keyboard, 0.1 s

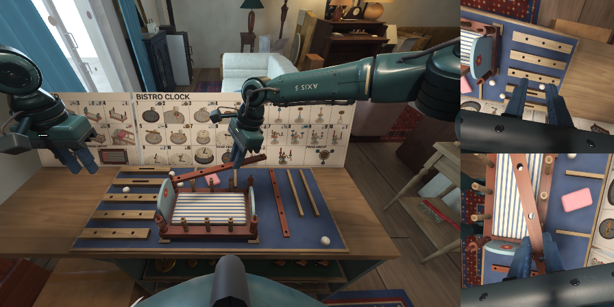R 15 368 382, -24 97 -9, -35 0 94, 17. L -329 295 287, 0 100 0, -100 0 0, 28. Base. Head 0 41. Camera 561, 0 66 75, 100 0 0

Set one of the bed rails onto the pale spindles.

R> a7 e4 x17
